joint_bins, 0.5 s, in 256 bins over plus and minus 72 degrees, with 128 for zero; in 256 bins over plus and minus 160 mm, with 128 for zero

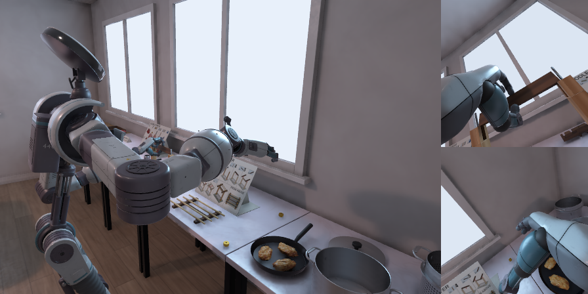R joints 133 98 -120 128 -135 41 -64, 616 -439 1238, 59 58 -56, 70 -71 0, 119, tips 22 -21 148, 30 137 149, 6 137 151. L joints -2 26 15 119 21 -5 10, 631 422 1072, 92 0 -40, -40 -1 -92, 15, tips 25 -33 133, 27 -82 135, 9 -56 79. Torso joints 547. Base. Camera -235 -1228 1577, 62 74 -26, 77 -63 3

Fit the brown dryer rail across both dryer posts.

128 128 128 128 128 128 128 254 128 128 128 128 128 128 128 128 128 129 124 124 115 125 165 126 0 128 128 128 128 128 128 128 128 128 128 128 128 128
